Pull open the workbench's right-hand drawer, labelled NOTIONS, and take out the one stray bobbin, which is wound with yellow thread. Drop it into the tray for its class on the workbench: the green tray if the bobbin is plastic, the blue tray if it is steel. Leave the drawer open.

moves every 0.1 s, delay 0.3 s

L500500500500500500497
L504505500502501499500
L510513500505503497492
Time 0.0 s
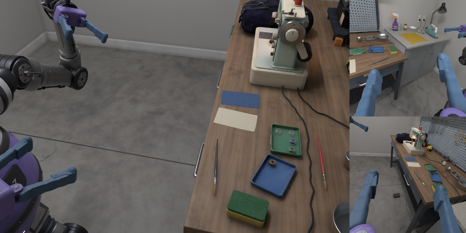C539 R446604350554522581582507444100e400663274 L439601462561520423434460437100e399668518

L517522501509505495500
L523530501513507493494
L526535501514507492500
L527536501515507492493
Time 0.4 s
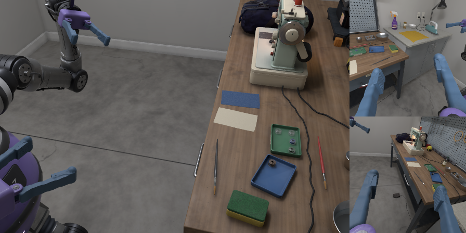C539 R446604350554522581582507444100e400663274 L442605462559523422430466437090e399670517

L527536502515508492500
L527536502515508492494
L527536501516507492500
L527536501516507491494
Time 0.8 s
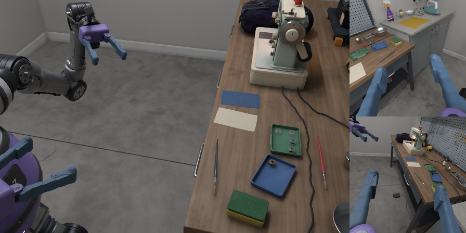C539 R446604350554522581582507444100e400663274 L454620462553533422420488441077e397677513

L527536502515507491500
L527536502515507492493
L528536502515507492500
L528535502515508491494
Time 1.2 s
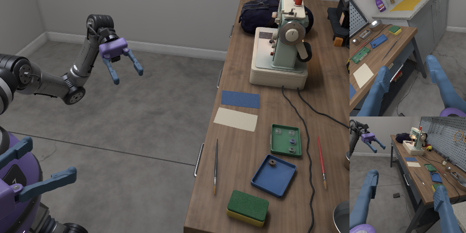C539 R446604350554522581582507444100e400663274 L466637463548545425413512451065e396679510

L528535503516508491500
L528535503516507492493
L528535502515507492500
L528535502515507491494
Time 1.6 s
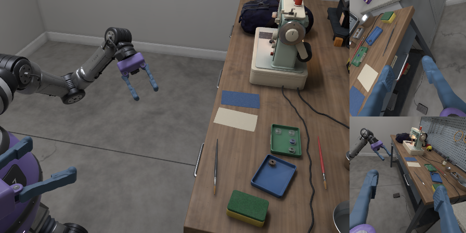C539 R446604350554522581582507444100e400663274 L478653464545555430411532468053e397679511

L528535503515507491500
L528535503515507491493
L530536502515507491500
L531537501515507491497e514501493
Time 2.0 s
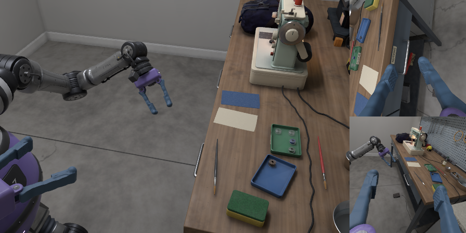C539 R446604350554522581582507444100e400663274 L490669464545565439413548488040e399677512

L532537497513506492500e517504489
L532536492510505494500e519506485
L527529490506502496500
L519519490502500498500
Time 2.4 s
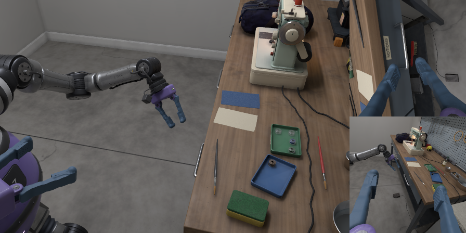C539 R446604350554522581582507444100e400663274 L504686465546572449420559511030e405676510

L511510493
hold
hold
hold
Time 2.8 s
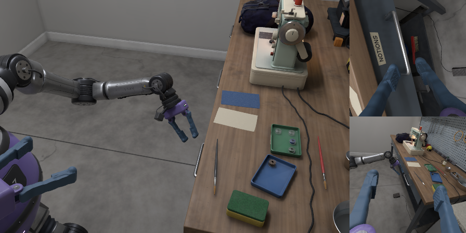C539 R446604350554522581582507444100e400663274 L514698461547574453423561518030e412678504

hold
hold
L507507495
L513515489501500499500
L516521486
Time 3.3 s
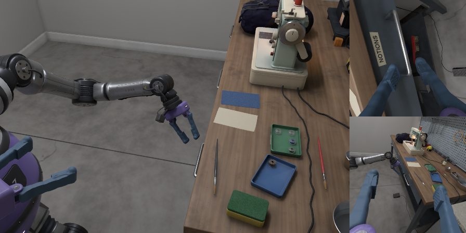C539 R446604350554522581582507444100e400663274 L514698460548574453423561518030e412679504

L517523485
L514518488
L509512492
L503506496
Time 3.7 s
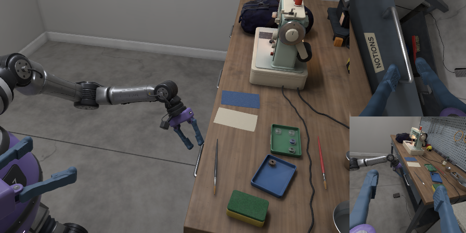C539 R446604350554522581582507444100e400663274 L519704456548574453424562519030e416680499

L501502499
hold
L500500500500500500470
hold
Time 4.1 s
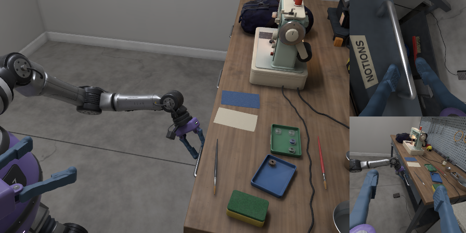C539 R446604350554522581582507444100e400663274 L523710452549574453424562519030e419682495

hold
hold
hold
hold
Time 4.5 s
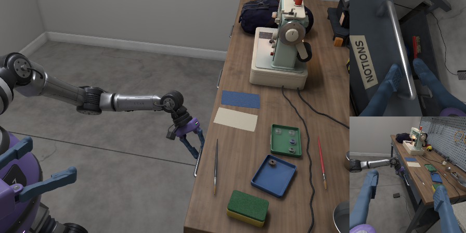C539 R446604350554522581582507444100e400663274 L524710452549574453424562518011e419682495

L495500501
L486500504
L475500507
L466500509
L459500510
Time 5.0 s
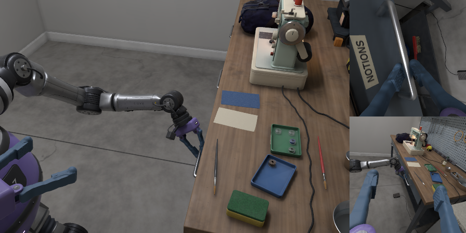C539 R446604350554522581582507444100e400663274 L523710452549574453424562518009e419682495

L455500511
L454500512
L453500512
L453500512
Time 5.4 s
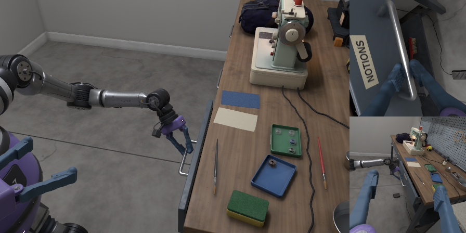C539 R446604350554522581582507444100e400663274 L509710456549574454424562518009e406682504

L454500512
L454500511500500500500
L454500511
L457500511
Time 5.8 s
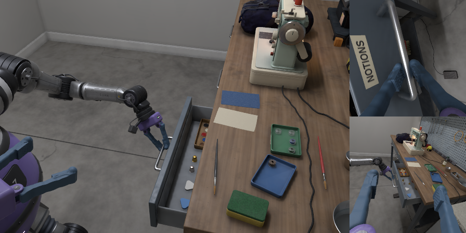C539 R446604350554522581583507444100e400664274 L491710460549574453424562518009e386678513

L463500509500500500500
L471500507
L479500505
L487500503
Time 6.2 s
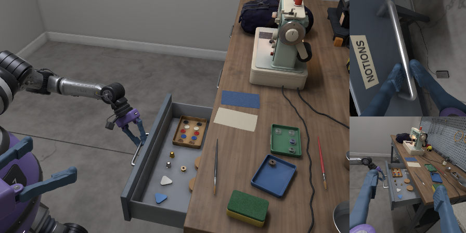C539 R446604350554522581583507444100e400664274 L468710466550573453424563518009e364674516

hold
hold
hold
L500500500500500500521
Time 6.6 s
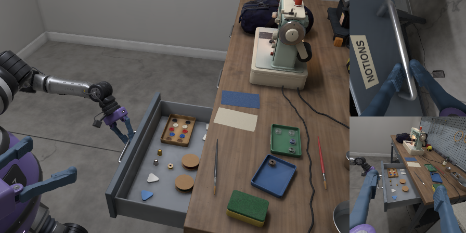C539 R446604350554522581582507444100e400663274 L459710468550573454424563518009e353671514

hold
hold
hold
hold
hold
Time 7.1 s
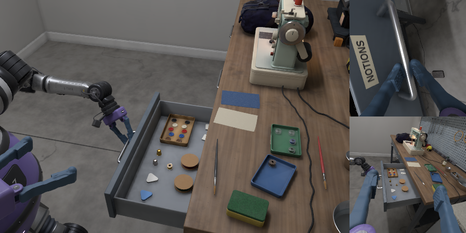C539 R446604350554522581582507444100e400663274 L458710468550573454424563518019e353671514

L497494503
L491484509500499500500
L488472509500498501500
L491460504499497501500
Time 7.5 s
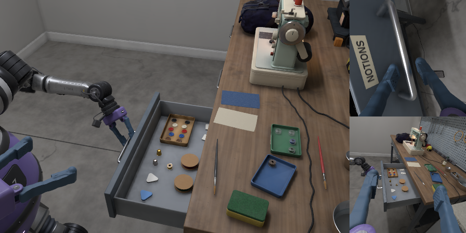C539 R446604350554522581582507444100e400663274 L458710468550573454424563518030e353671514

L498455497498495502500
L505455491497492504500
L512465488495488505503
L516482487494486506503
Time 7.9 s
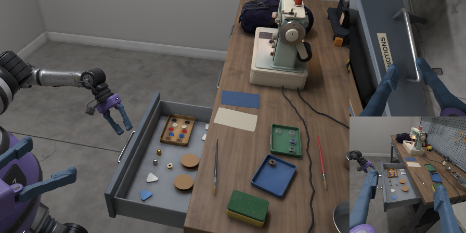C539 R446604350554522581582507444100e400663274 L454695471551573455423562514030e349667515

L519493487494485506500
L520498487494484506500
L520500487494484506500
L520500487494485506500
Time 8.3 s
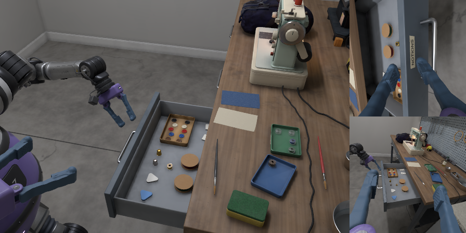C539 R446604350554522581582507444100e400663274 L459683466553575459417556495033e359666520

L519500487494485506500
L519500487494484506500
L519500487494484506500
L519500487494485507500
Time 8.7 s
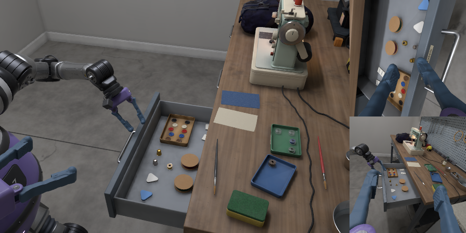C539 R446604350554522581582507444100e400663274 L468683460555576465416546470033e374665523

L519500487493485507500
L519500488493484506500
L519500488494484506500
L520500487494484506500
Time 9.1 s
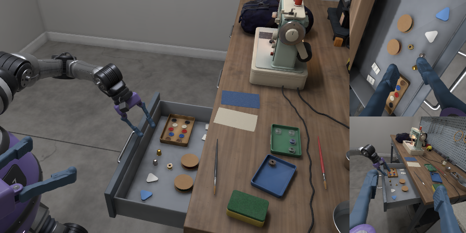C539 R446604350554522581582507444100e400663274 L477683454554579472422534447033e391662524

L519501487494485506500
L517504488494485506500
L515511490494485506500
L513519493494485506500
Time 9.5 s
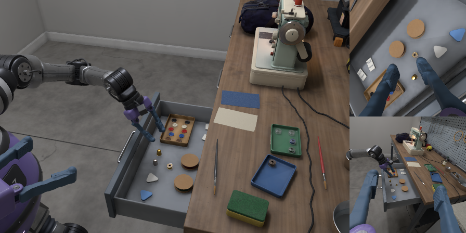C539 R446604350554522581582507444100e400663274 L486683448553582477436521426033e405665518

L510526495494485506500
L507531497495486505500
L504529499496488504500
L503521500497491503500
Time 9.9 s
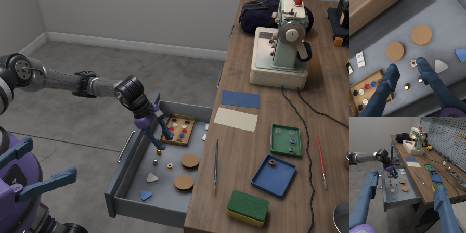C539 R446604350554522581582507444100e400663274 L492689445549585482454508412033e413673508

L502512500498495502500
hold
L500501500
hold
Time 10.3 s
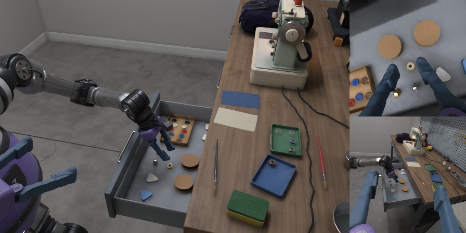C539 R446604350554522581582507444100e400663274 L494700444547587484468500405033e412679503

hold
L502510500
L503520499
L503525499500500499500
L503526500
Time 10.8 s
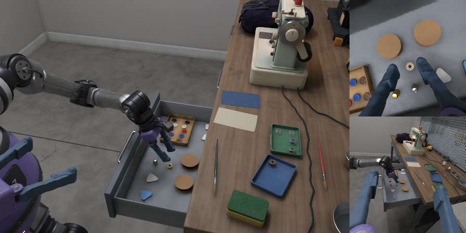C539 R446604350554522581582507444100e400663274 L494701444547587484469500405033e412680503

L501521500
L501513500
L500506500
L500502500
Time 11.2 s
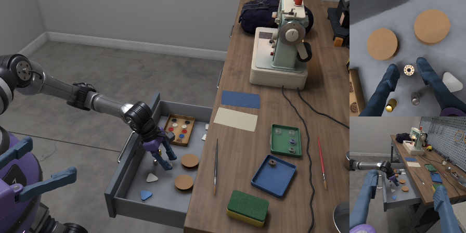C539 R446604350554522581582507444100e400663274 L496712444547587485469500405033e409682502

hold
L500500500500500500467
hold
hold
hold
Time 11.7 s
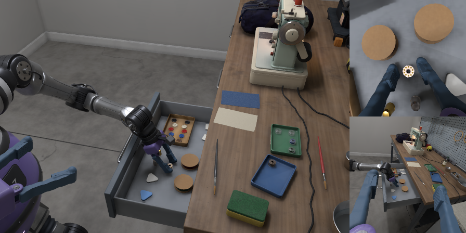C539 R446604350554522581582507444100e400663274 L496715444547587485469500405033e408683501

L500498500
L500490500
L500481500
L500476500
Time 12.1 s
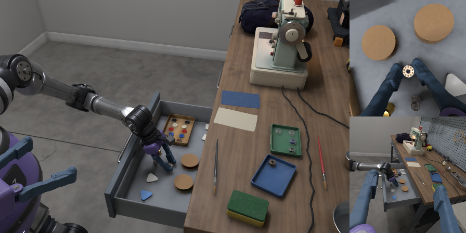C539 R446604350554522581582507444100e400663274 L496715444547587484469500405019e408683501

L500475500
L500484500
hold
hold
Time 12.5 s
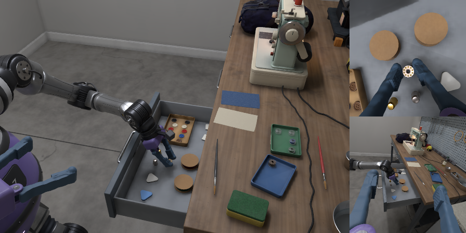C539 R446604350554522581582507444100e400663274 L496708444548587485469500405019e411681502

hold
L499486501
L497470502e508495501
L496458502500499499500
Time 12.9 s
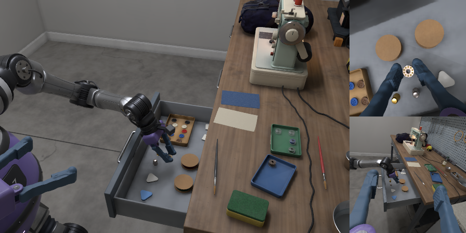C539 R446604350554522581582507444100e400663274 L496704444547587484469500405019e412680503

L497451502
L499448501500500499500
L502448499499500498500
L510450494499500498500e531476495
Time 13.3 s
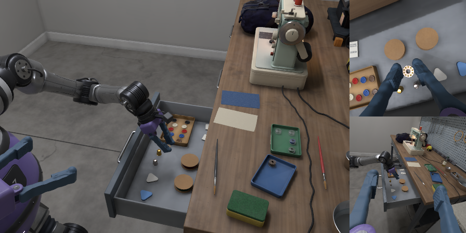C539 R446604350554522581582507444100e400663274 L495692444548586485470500405019e415678503

L520455488499500498500e536468494
L531466481499499497500e535472486
L538477476499499497500
L543488473499499496500
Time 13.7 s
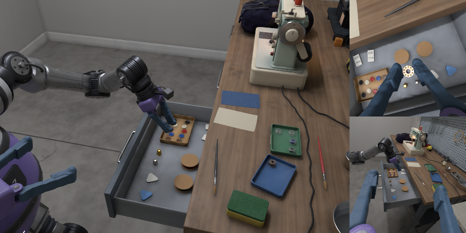C539 R446604350554522581582507444100e400663274 L498667443551585484470500405019e427669502

L545497472499500496500
L545501472499500496500
L545502471498499496500
L546503471498499496500
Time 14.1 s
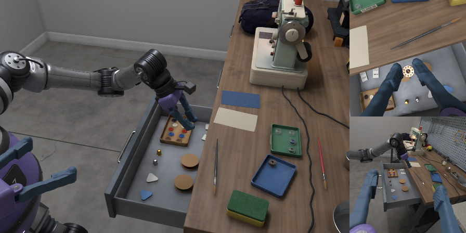C539 R446604350554522581582507444100e400663274 L515658432554583484471501404019e442660492

L546504472499500496500
L545504472499500496500
L545504471499499496500
L545507471499499496500
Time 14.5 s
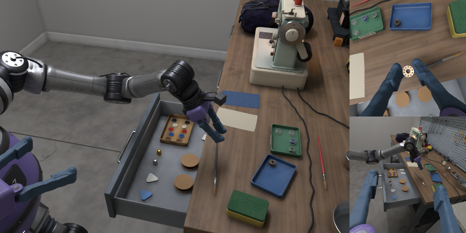C539 R446604350554522581582507444100e400663274 L535658420558580483472500404019e451656477

L544511472499500496500
L539519476499500496500
L532525480499499496500
L521525486e501487475
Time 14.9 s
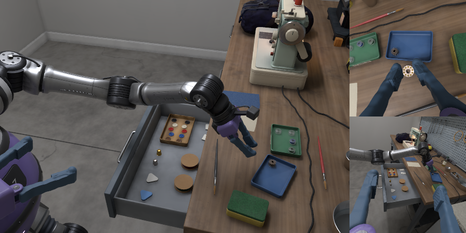C539 R446604350554522581582507444100e400663274 L555660408561577483473500404019e458648460

L511520492e500491487
L505512497e499496495
hold
hold
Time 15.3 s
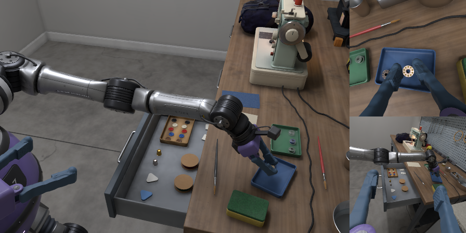C539 R446604350554522581582507444100e400663274 L568669400564575483474500404019e460639444

hold
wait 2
L500506500
L500511500500500499500
L501511500
